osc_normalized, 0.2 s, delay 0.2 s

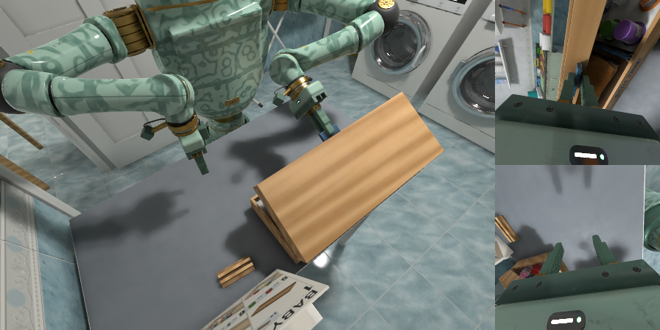R 416 -201 939, 9 1 -100, -100 0 -9, 56. L 513 133 967, 86 13 -50, -49 -7 -87, 14. Base. Camera 820 -211 1422, -56 20 -81, 44 89 -8

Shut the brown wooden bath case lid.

[0.000, 0.000, 0.000, 0.000, 0.000, 0.000, -0.01, -0.038, -0.005, -0.073, 0.013, -0.047, 0.001, 0.75, 0.000, 0.000, 0.000]
